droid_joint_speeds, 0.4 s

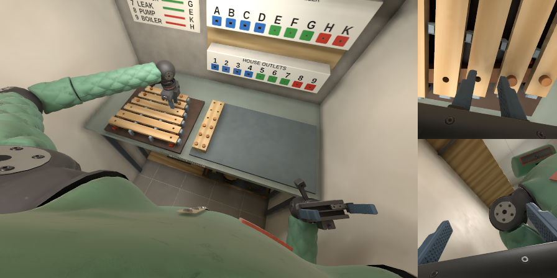R joints -33 4 0 133 0 91 21, 270 -245 1220, -19 5 98, -39 91 -12, 110. L joints 43 62 -61 108 66 -83 -49, 669 406 955, 0 0 -100, 100 -1 0, 32. Torso joints 886. Base. Camera 122 26 1631, 50 16 -85, 31 -95 0

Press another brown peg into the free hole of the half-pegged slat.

[0.00, 0.00, 0.00, 0.00, 0.00, 0.00, 0.00, 0.00, 0.10, -0.41, -0.12, 0.06, -0.17, -0.21, 0.39, 0.71, 0.000, 0.000, 0.000, 0.000]
